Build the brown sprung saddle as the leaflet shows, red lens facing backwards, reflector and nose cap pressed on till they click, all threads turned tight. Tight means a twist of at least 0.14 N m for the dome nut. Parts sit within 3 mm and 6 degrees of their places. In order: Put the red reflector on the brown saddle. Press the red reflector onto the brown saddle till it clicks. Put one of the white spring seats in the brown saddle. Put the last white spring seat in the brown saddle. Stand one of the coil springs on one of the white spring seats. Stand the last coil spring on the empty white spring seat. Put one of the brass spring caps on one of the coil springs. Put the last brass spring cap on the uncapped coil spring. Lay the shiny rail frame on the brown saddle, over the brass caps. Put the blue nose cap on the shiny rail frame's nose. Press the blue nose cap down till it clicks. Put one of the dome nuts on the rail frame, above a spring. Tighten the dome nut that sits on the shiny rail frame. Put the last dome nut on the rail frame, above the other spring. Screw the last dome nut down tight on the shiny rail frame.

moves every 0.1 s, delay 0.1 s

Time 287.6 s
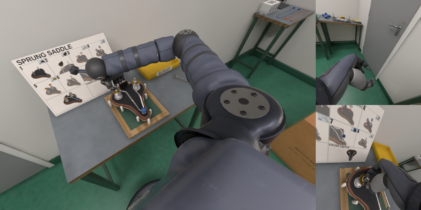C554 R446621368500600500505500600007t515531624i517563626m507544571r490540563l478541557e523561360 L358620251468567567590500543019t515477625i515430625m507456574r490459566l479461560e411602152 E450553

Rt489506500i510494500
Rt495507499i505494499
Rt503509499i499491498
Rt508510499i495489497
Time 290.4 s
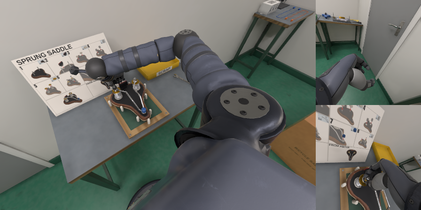C553 R446621368500600500505500600000t507537624i523554626m507544571r490540563l478541557e523561360 L358620251468567567590500543019t515477625i515430625m507456574r490459566l479461560e411602152 E450553

Rt510509497i497493496
Ri496492496
Rt509510496
Rt509511496i497490496
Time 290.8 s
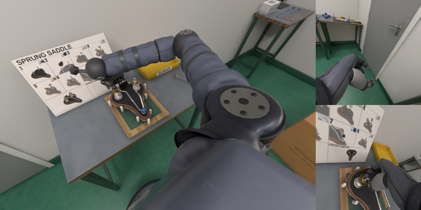C554 R446621368500600500505500600000t511536624i520557626m507544571r490540563l478541557e523561360 L358620251468567567590500543019t515477625i515430625m507456574r490459566l479461560e411602152 E450553

hold
Rt504499500i498501500
Rt502496500i499504500
Rt501495500i500504500
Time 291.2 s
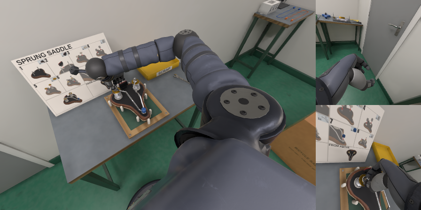C554 R446621368500600500505500600002t515534624i516559626m507544571r490540563l478541557e523561360 L358620251468567567590500543019t515477625i515430625m507456574r490459566l479461560e411602152 E450553

Rt497497500i503503500
Rt492500500i508500500
Rt489504500i511496500
Rt490506500i510494500
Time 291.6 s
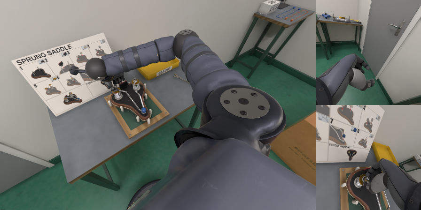C554 R446621368500600500505500600007t510531624i521562626m507544571r490540563l478541557e523561360 L358620251468567567590500543019t515477625i515430625m507456574r490459566l479461560e411602152 E450553

Rt496507499i503493499
Rt503509499i497491498
Rt509511498i494489497
Rt510507499i495493498
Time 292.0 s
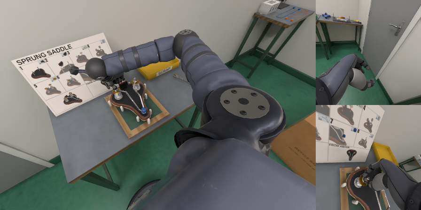C553 R446621368500600500505500600000t505539624i525553625m507544571r490540563l478541557e523561360 L358620251468567567590500543019t515477625i515430625m507456574r490459566l479461560e411602152 E450553

Rt510506499
hold
Rt509508498i497493497
Rt509509497
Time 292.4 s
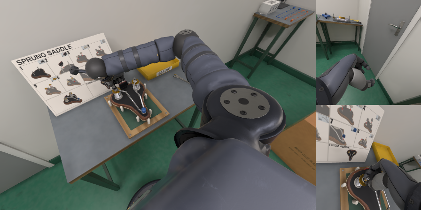C554 R446621368500600500505500600000t508537625i523555626m507544571r490540563l478541557e523561360 L358620251468567567590500543019t515477625i515430625m507456574r490459566l479461560e411602152 E450553

Rt510509496i497492496
Ri497491496
Rt509511496i497490496
hold
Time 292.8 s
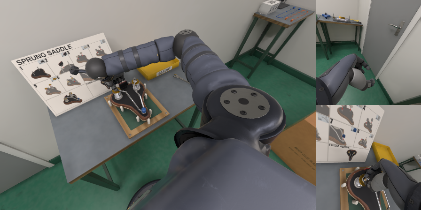C554 R446621368500600500505500600000t512535624i519557626m507544571r490540563l478541557e523561360 L358620251468567567590500543019t515477625i515430625m507456574r490459566l479461560e411602152 E450553

Rt504500500i498501500
Rt503497500i499503500
Rt502495500i499505500
Rt499496500i501503500
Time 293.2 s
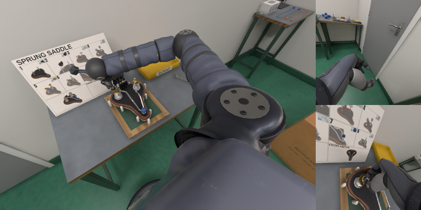C554 R446621368500600500505500600004t516533624i516560626m507544571r490540563l478541557e523561360 L358620251468567567590500543019t515477625i515430625m507456574r490459566l479461560e411602152 E450553

Rt494499500i506501500
Rt489503500i510497500
Rt488506500i510494500
Rt493507499i506494499
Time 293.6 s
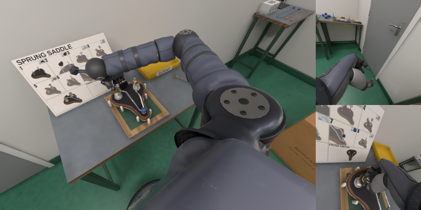C554 R446621368500600500505500600005t508532624i524561626m507544571r490540563l478541557e523561360 L358620251468567567590500543019t515477625i515430625m507456574r490459566l479461560e411602152 E450553

Rt501508499i500492498
Rt508510498i496490497
Rt509510498i494489497
Rt510507499i496494498
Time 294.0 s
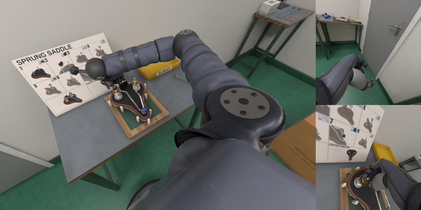C553 R446621368500600500505500600000t506539624i525552625m507544571r490540563l478541557e523561360 L358620251468567567590500543019t515477625i515430625m507456574r490459566l479461560e411602152 E450553

hold
Rt510507499i497494498
Rt510508498i496494497
Rt510508497
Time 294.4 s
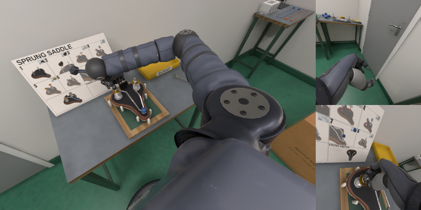C553 R446621368500600500505500600000t508538624i523555626m507544571r490540563l478541557e523561360 L358620251468567567590500543019t515477625i515430625m507456574r490459566l479461560e411602152 E450553

Rt510509496i497491496
Rt509510496i497490496
hold
Rt507512496
